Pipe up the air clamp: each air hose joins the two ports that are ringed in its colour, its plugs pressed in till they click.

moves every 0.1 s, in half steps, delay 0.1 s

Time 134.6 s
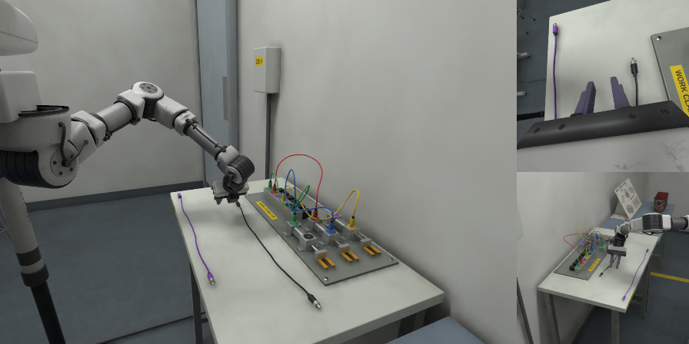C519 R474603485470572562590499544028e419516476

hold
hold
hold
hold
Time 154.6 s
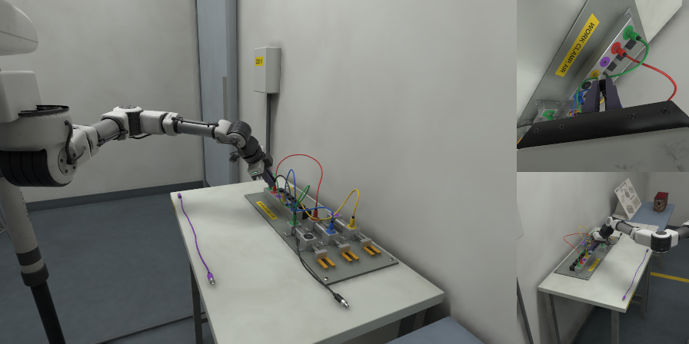C519 R519586487551580532508459591012e400535482

R547512470453496468500
R542526480458498475500e501572494
R536532489465498482500e505560492
R527532494476498489500e507544493
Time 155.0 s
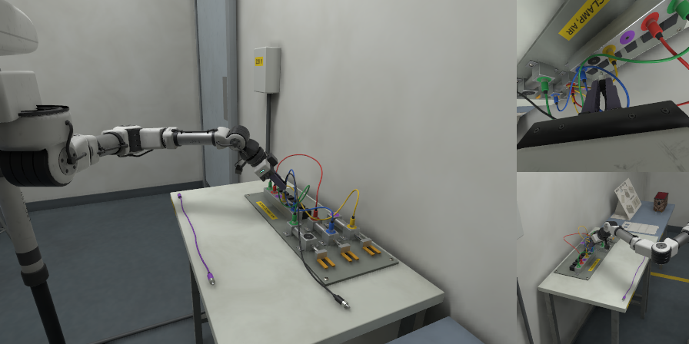C519 R528588481568573509499488599012e399550482

R517528496486500493500e506532494
R508520497
R503510501
R500504500
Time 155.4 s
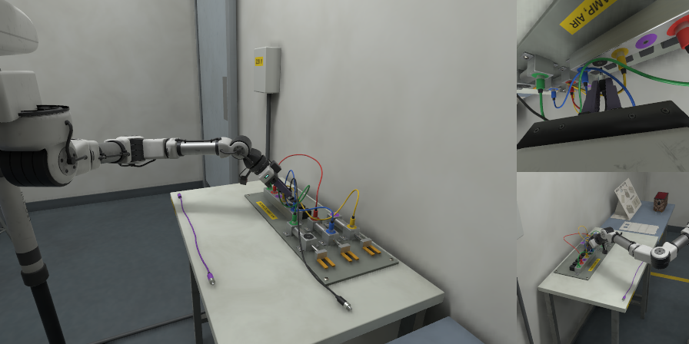C519 R532593480572569501498501600012e400557481

hold
hold
hold
hold
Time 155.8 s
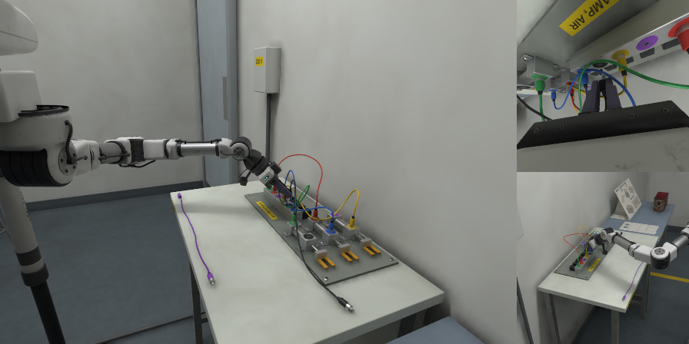C519 R533594480572569501498501600012e400557481

R500502500
hold
hold
hold
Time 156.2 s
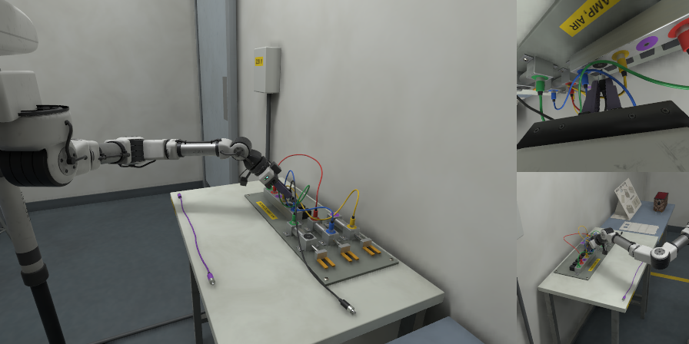C519 R533594480572570501498501600012e400557481

hold
hold
hold
hold
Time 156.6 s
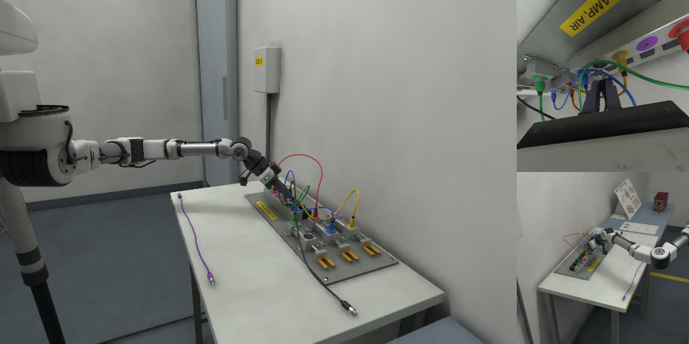C519 R533594480572570501498501600012e400557481

hold
hold
hold
R500504500
R500510500
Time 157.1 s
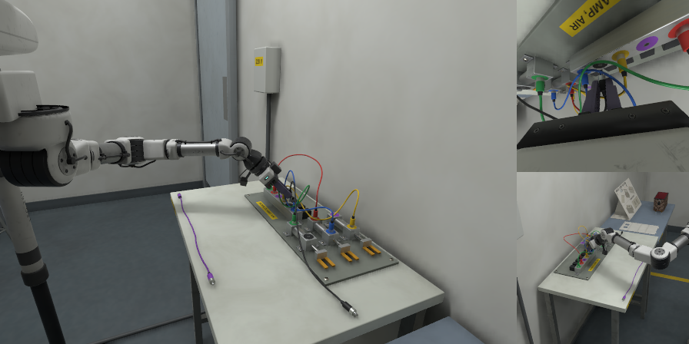C519 R533594480572570501498501600012e400557481

R501516502499500498500
R501520502
R498522501
R499524498
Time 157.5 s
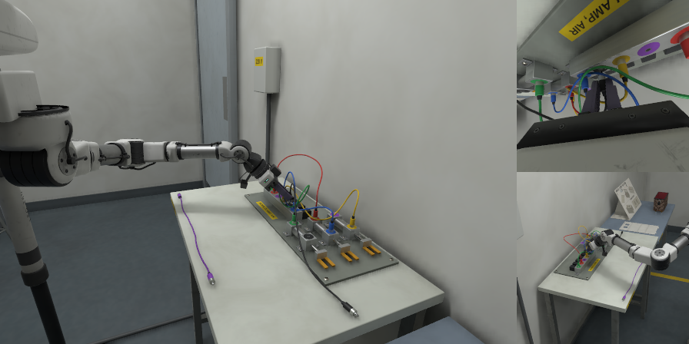C519 R533597481572569500498501600012e400559480

R499526498
R499530498
R500534500
R500530500
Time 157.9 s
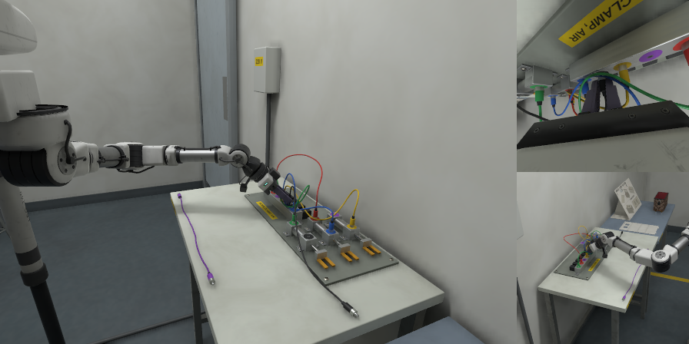C519 R532600481574568501498500600012e399562480

R500520500
R500510500e509486503
R502502499
R500498500
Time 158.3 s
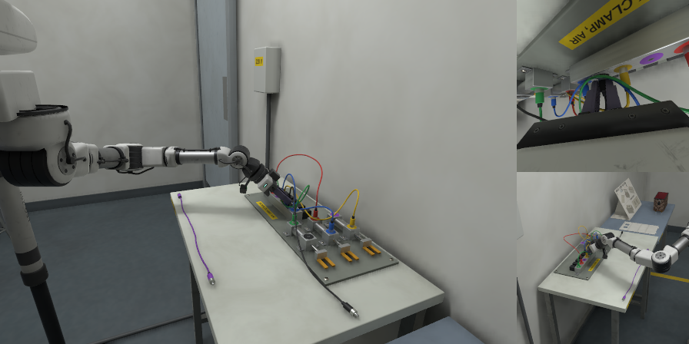C519 R532600481574567501499501600012e399562480

hold
hold
hold
R500498500500502500516
hold
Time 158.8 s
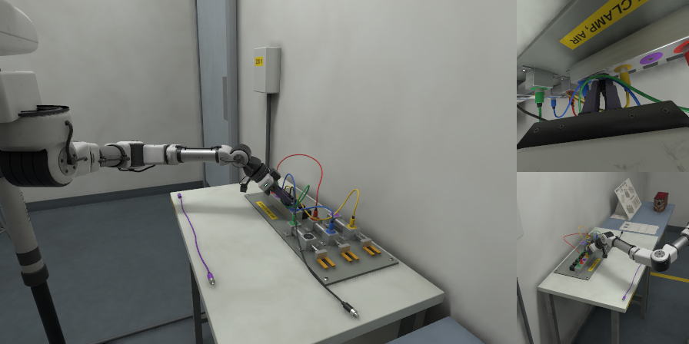C519 R532600481572569501498501600012e400561480

hold
R500498500
R498498501
R491492501
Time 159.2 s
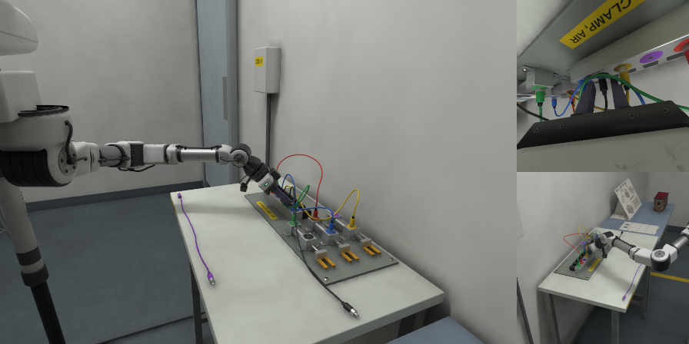C519 R532600481572569500499501600028e400561480

R478478500
R466454498498498501500
R457432499496496500500e458466508
R455414500488492503500e465456508
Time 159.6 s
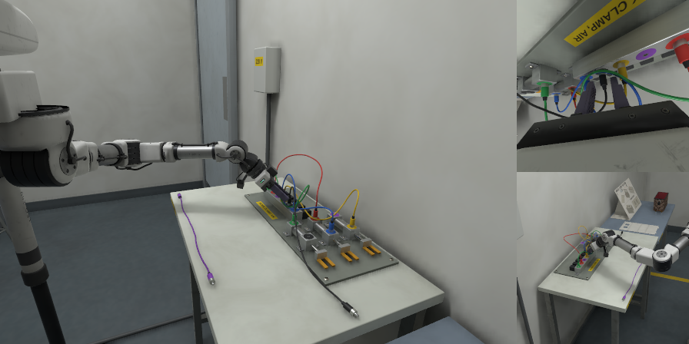C519 R529595481572569500499501600028e396559481

R458404498478488507500e474450507
R469410485467482512500e490450507
R478426466458476515500e503456505
R485454440454472518500e514470503
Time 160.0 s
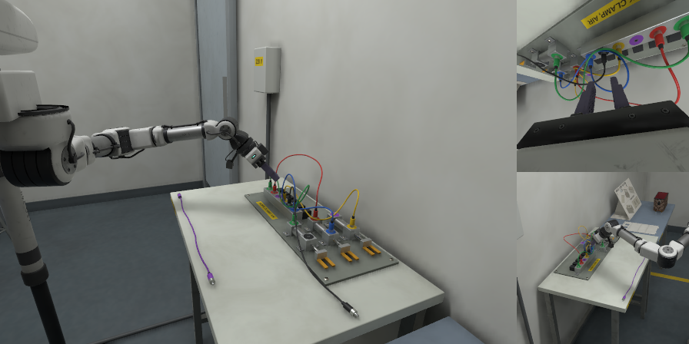C519 R520577479569572496490515598028e390549482

R490476418453468519500e520478501
R491494398454466520500e520482501
R492502388455466522500e524484501
R493508383455464522500e531490499
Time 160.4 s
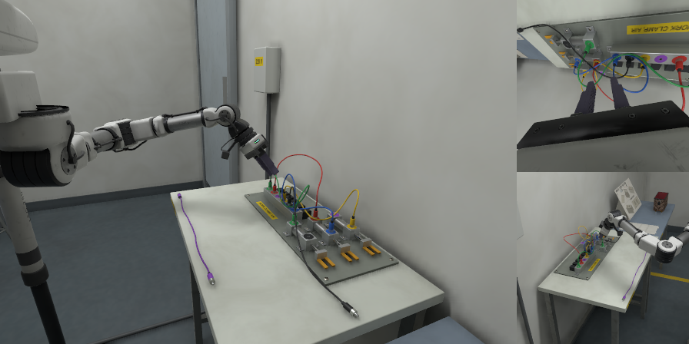C519 R518570464562577486466543584028e393543483

R494508385456462524500e535490499
R503512386458462523500e546494497
R515518390459462524500e556498495
R531524397459462524500e570502490
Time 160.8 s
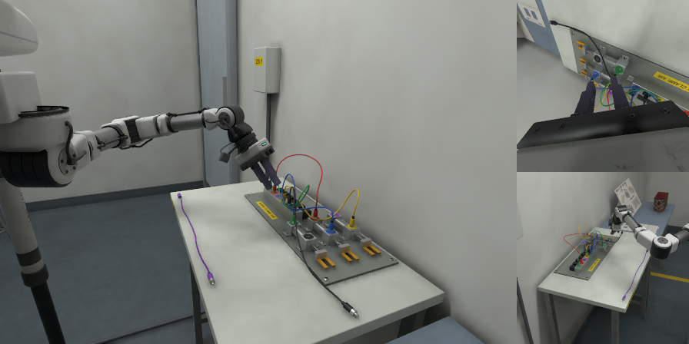C519 R517572440554581477439557555028e401541482

R543528401459462524500e583506485
R553536406459462524500e589516478
R559534407460462526500
R559534407461462525500
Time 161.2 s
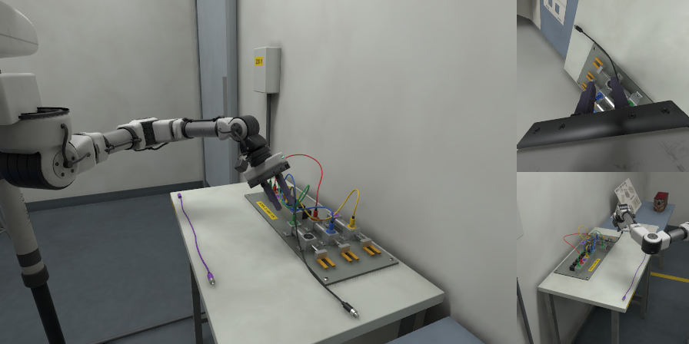C519 R525578419548581466419556519028e417543479

R559538407460462526500
R560536409461464528500e583528458
R558536410462464529500e578528454
R554536415462466529500e569534453
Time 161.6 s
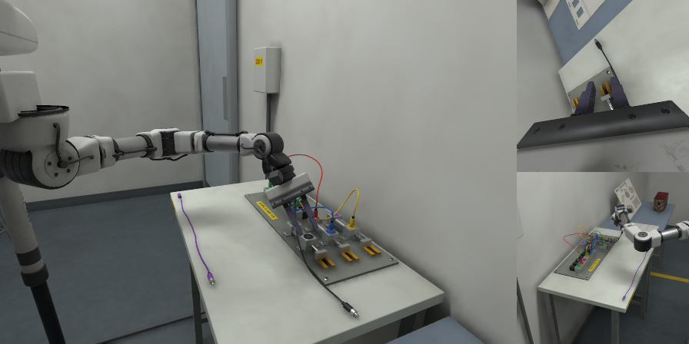C519 R538585400543578455410539482028e435549472

R550540422462466529500e559542452
R537550440468472528500e543542460
R527554457475478524500e527542468
R514550477482484516500e511536481
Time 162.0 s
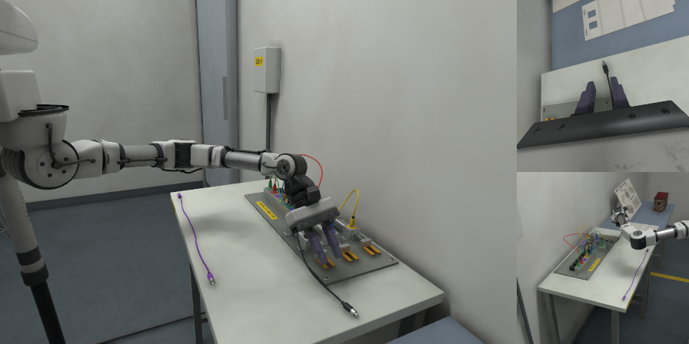C519 R548594384538574445412512455028e447556462

R505542490489490509500e501530490
R502528499495496503500e498518497
R500514500
R500504500
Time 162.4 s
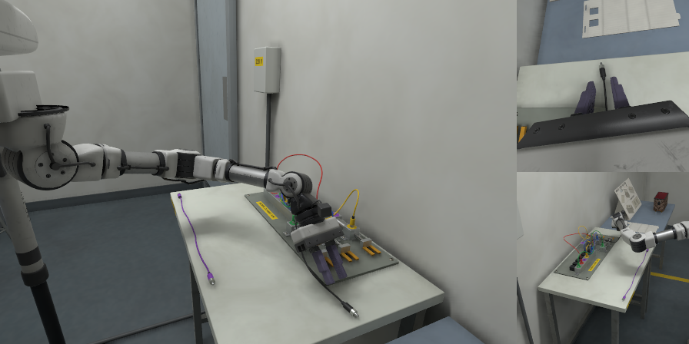C519 R550602381537572441415500447028e449562459

hold
hold
hold
R505508492
R509518485
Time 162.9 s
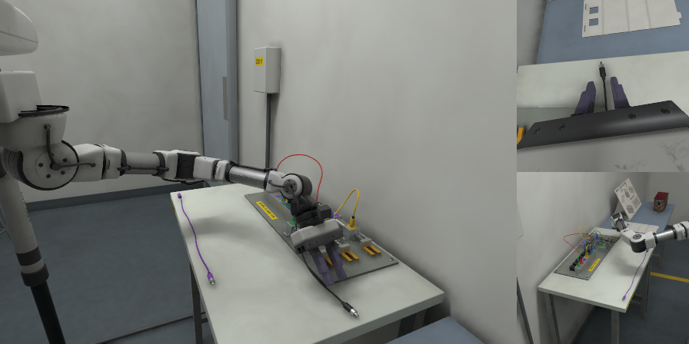C519 R550603381537572441415500447028e449563459

R518530472
R523536466
R520538465
R516532473499500498500
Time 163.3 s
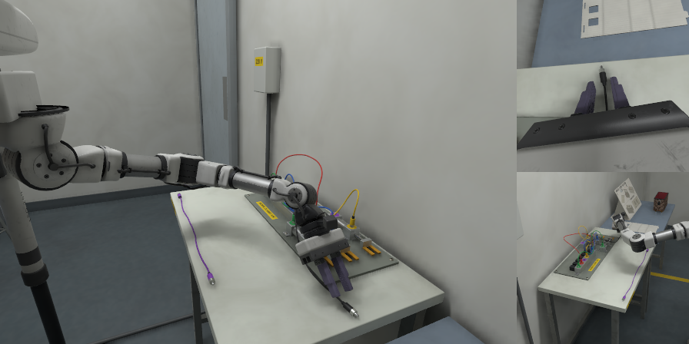C519 R553608376537572441415500448028e453565455

R511522484
R506514491500500500472
R502506496
hold
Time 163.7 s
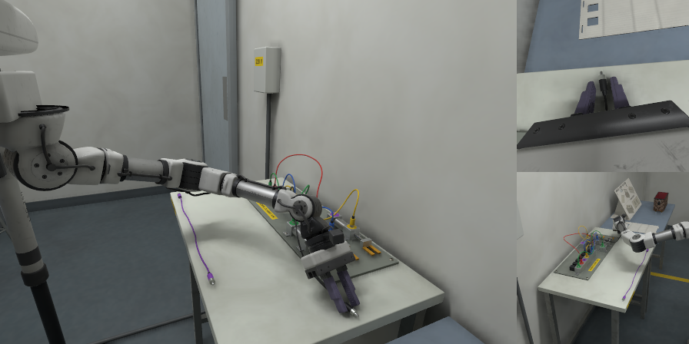C519 R556613373537571440415500448028e455568452

hold
hold
hold
R499504498
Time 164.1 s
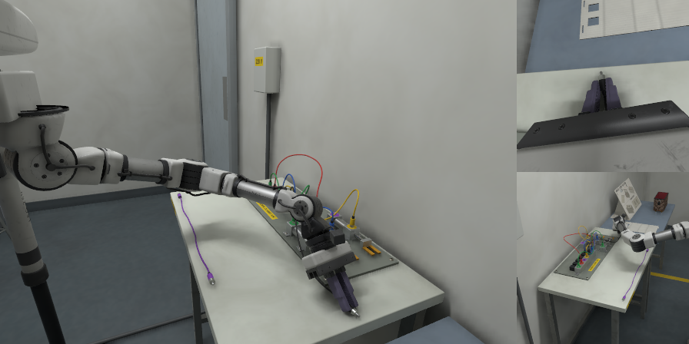C519 R556613373537571441415501447012e455568451

R499492498502500499500e502488503
R498476501505502497500e504476507
R498442508513504494500e506452513
R498414516521508491500e508430516
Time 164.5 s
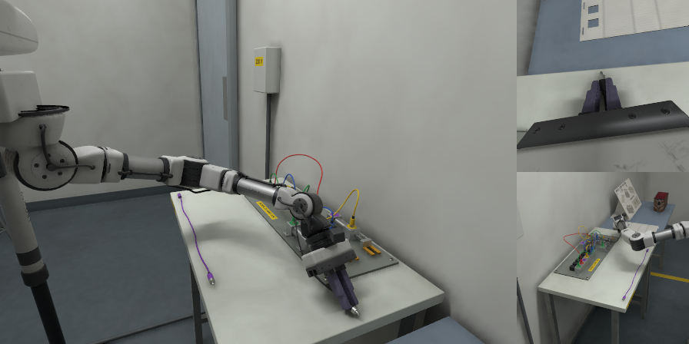C519 R556610372538572442414503448012e455566452

R494394523528512489500e509408518
R491386530534516490500e507396515
R487380535534520494500
R484380534533522500500
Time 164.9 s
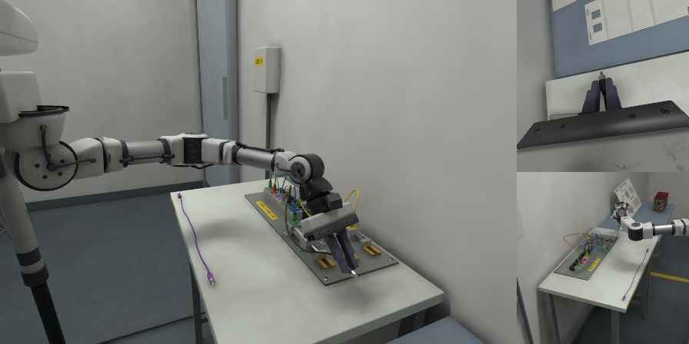C519 R554588377539580455411519458012e457549455

R483386537532524505500e510406486
R481390541532526508500e506410484
R475402554530528509500e497418488
R466416569529528508500
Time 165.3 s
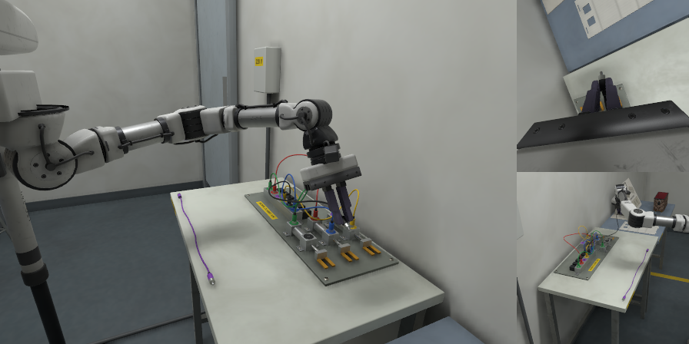C519 R550564385529590468405523479012e459529453

R459430588529530508500
R455438600528532506500
R454448606530534502500e457454525
R456460602533536500500
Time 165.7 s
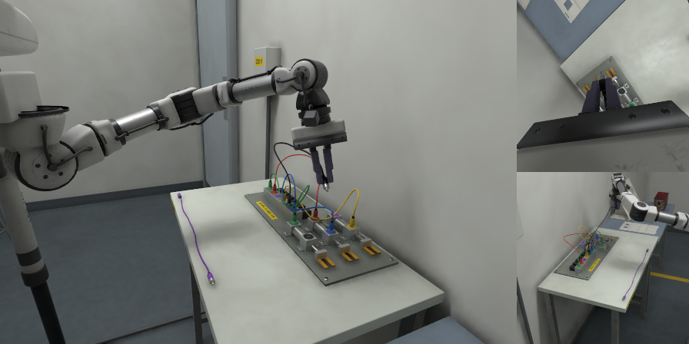C519 R541550403520596482402521505012e454518455

R468490587537536495500
R483528570540534491500
R499568550543532489500
R510592534545530485500e490508511
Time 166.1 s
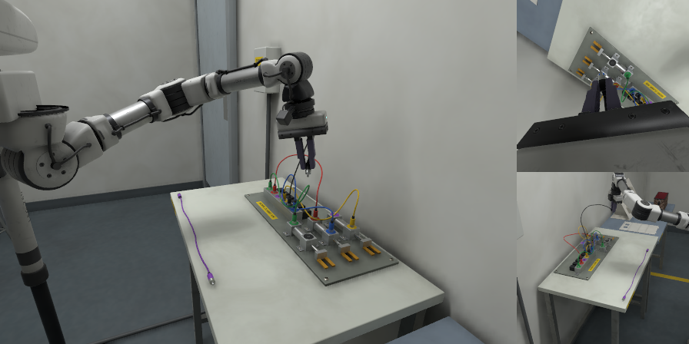C519 R536551420522598503408520534012e446512460

R515604524549528483500e496506505
R516602521550526482500
R515596519550522482500
R515592519550520482500
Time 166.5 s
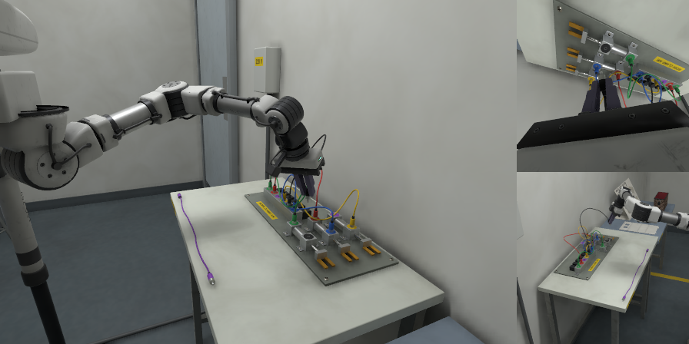C519 R539571425536588531419513557012e445514461

R514586517545514485500e529514482
R510578512537510488500e532518479
R505562508524506494500e527520483
R502548503514504496500e518522491
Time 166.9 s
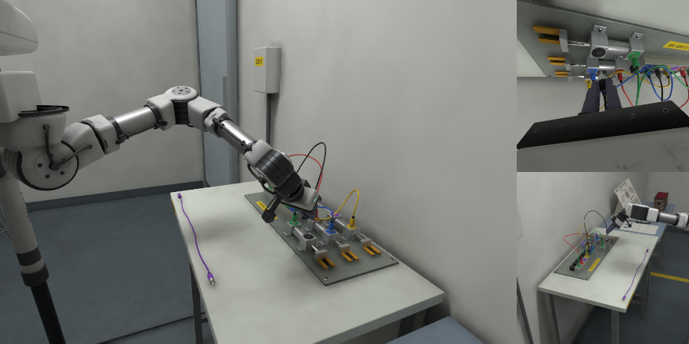C519 R541588429547572551426502567012e451518458

R501528502
R500514500
R500506500
hold
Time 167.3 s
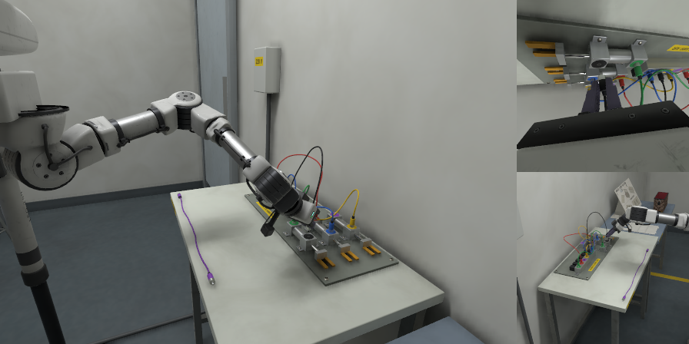C519 R542594429549569553426500568012e453521457

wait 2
R500504500
R500510500
R500518500
R502520499
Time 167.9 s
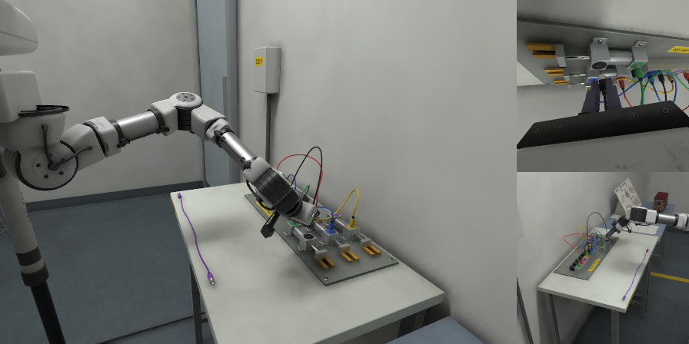C519 R542595429549569553426500567012e453522457

R499522498
R499522498
R499526498e507510496
R499532498
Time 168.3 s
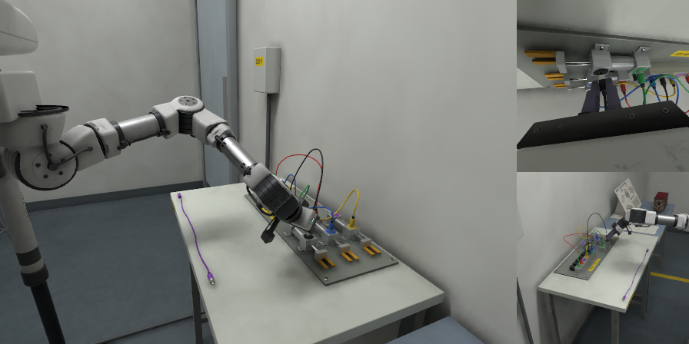C519 R542598429549569554426500567012e454525457

R499536498
R500536500496500505500
R500520500
R500510500494500506500
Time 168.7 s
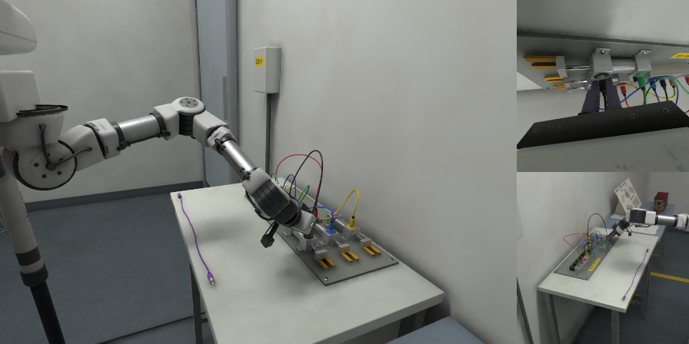C519 R542600429550567555426500567012e455526456

R500504500
R500498500
hold
hold
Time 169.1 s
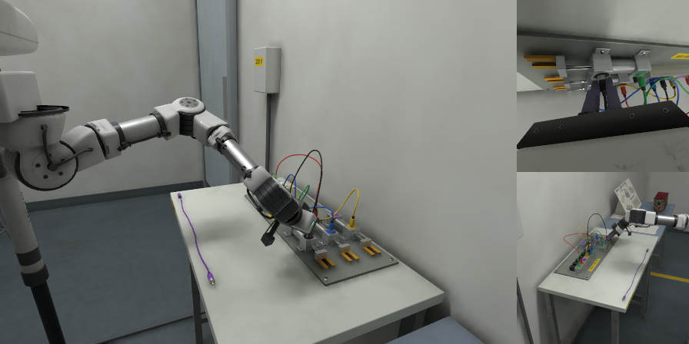C519 R542600429549569554426500567012e455525457

hold
hold
R499498498500500500516
hold
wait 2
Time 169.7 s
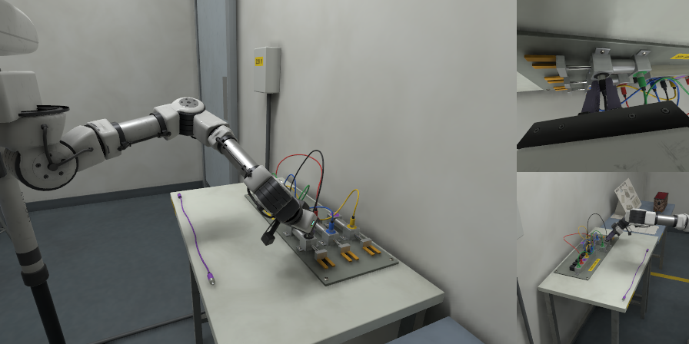C519 R542600429548570553426500567012e455525457

hold
hold
R500500500
R494492494
R485480488501502502500e498478497
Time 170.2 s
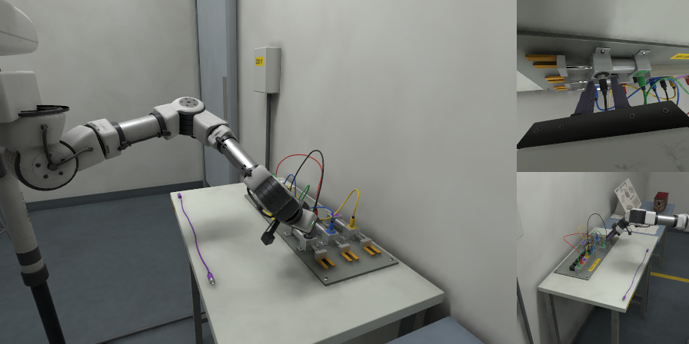C519 R542599429548570553426500567028e455525457

R467466486504504509500
R449458490506508517500
R429458508511516528500
R414462529515522538500e446456530
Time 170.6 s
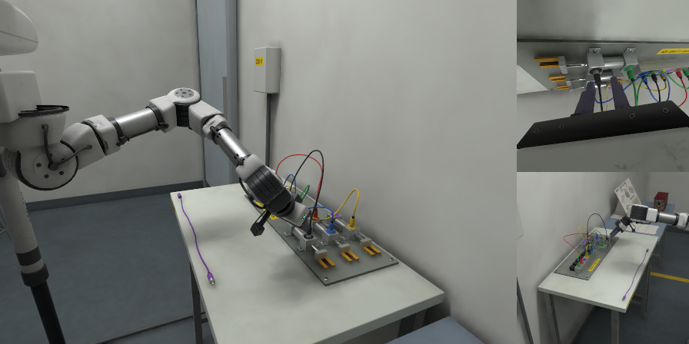C519 R534592426545572553429492570028e452519457

R402468551517526544500e428468544
R398476563517530549500e415492557
R396478572515532550500e407502558
R395478573514534551500e401502552
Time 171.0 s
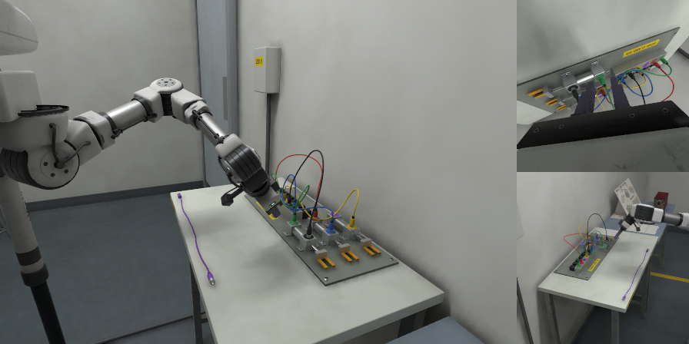C519 R514586437532577555451464579028e439513465

R395478573511534550500e397486540
R395482573510536548500e394498538
R398488578509536547500e391496530
R398498582509536547500e390484518
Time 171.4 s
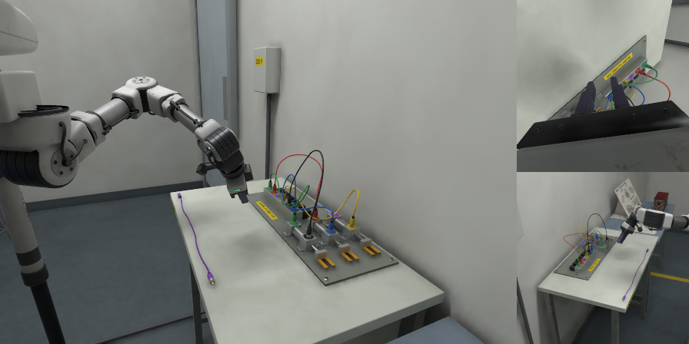C519 R492582451519581555488446584028e418512475

R401506586507538548500e394500514
R402512587507538548500e393508512
R404518591507538548500e400500503
R404520591507538548500e402508499
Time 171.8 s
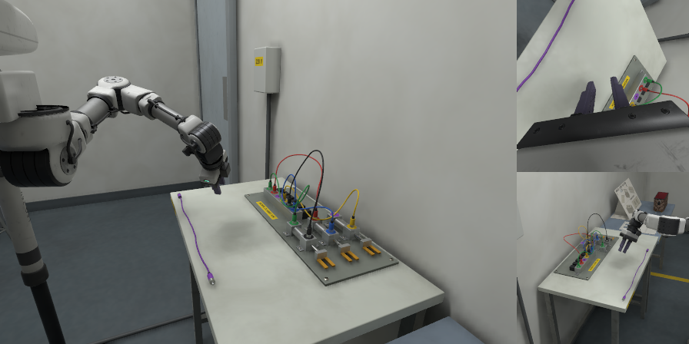C519 R472584469506582556528445578028e395512478

R404518591507538548500e407506493
R406518590504536547500e418498487
R407516589503536548500e424504485
R410516585501534549500e433500484
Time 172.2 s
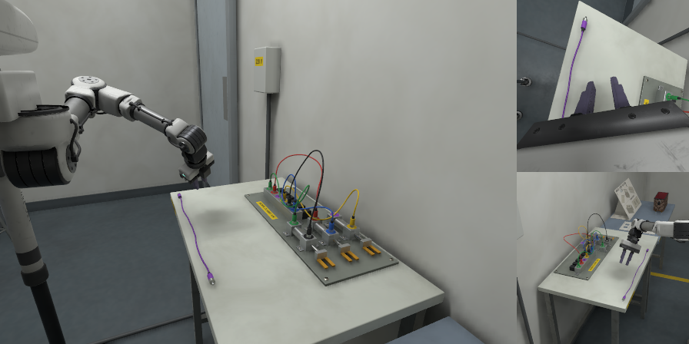C519 R452588488493580559564458564028e376512477

R412520581501534549500e445506485
R418526577501532549500e460510490
R435538561499528546500e482512498
R453546542498522537500
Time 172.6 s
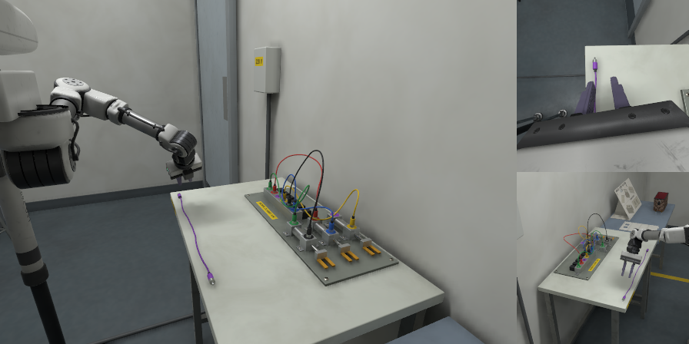C519 R434592504480575563587484547028e364514474

R476546522497514525500
R489542509500508514500
R497528502500504507500
R500514500
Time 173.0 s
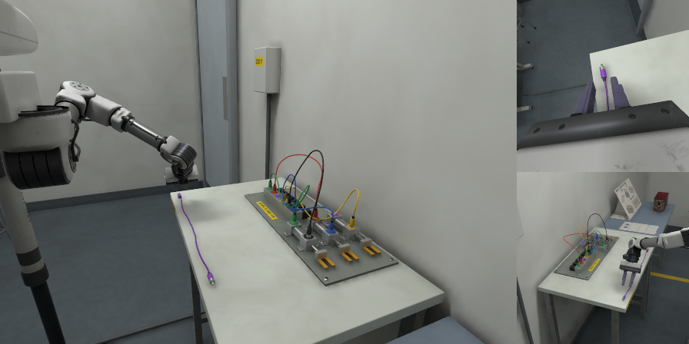C519 R430601509473572564592500539028e366516475

R502504499
hold
R499502498
hold
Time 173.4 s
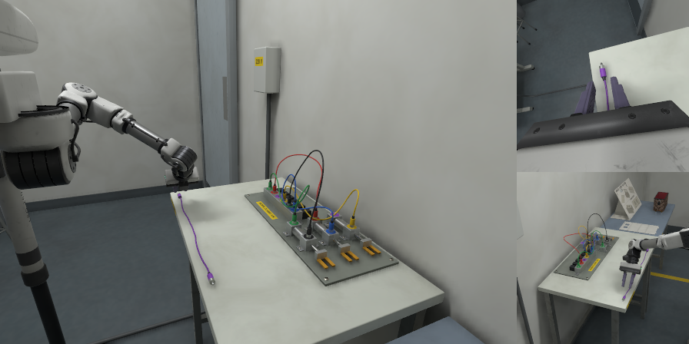C519 R430602509473572564592500538028e366517476

hold
hold
R498508508
R495516518
R488530529
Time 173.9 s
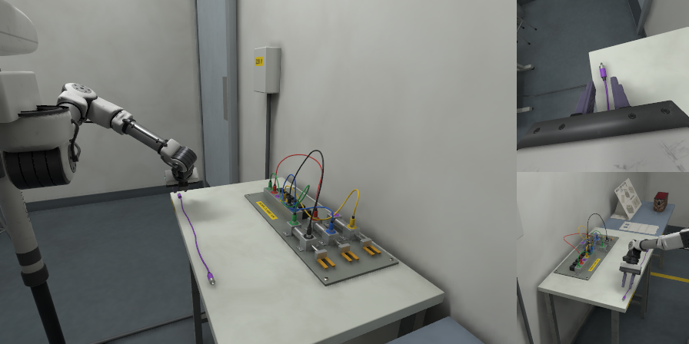C519 R429604510473572564592500538028e366518476

R485538536
R484538534
R490532528
R492522517
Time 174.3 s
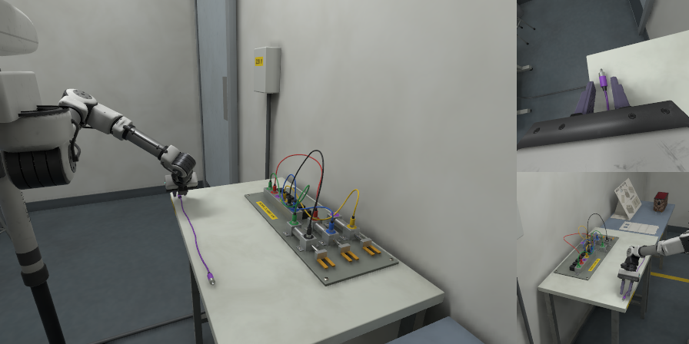C519 R426611516473572564592500539028e365522476

R497514509500500500472
R498506504
hold
hold
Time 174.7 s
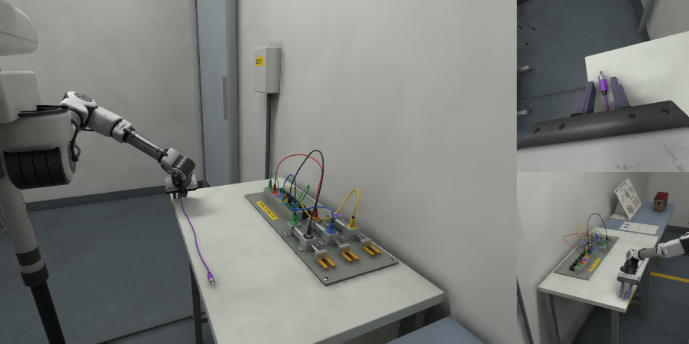C519 R426613518473572564592500538028e365524477

hold
hold
hold
R500492500501500497500
R503482501500498493500
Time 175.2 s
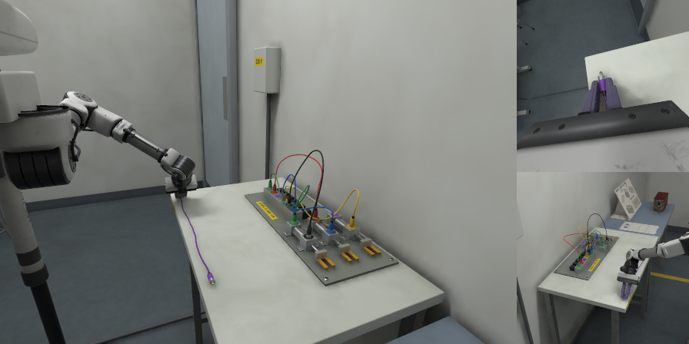C519 R426613518473572564592500538012e365524477

R514466500500494486500
R531454499501490476500
R553448497499486462500e483490492
R571446495500482452500
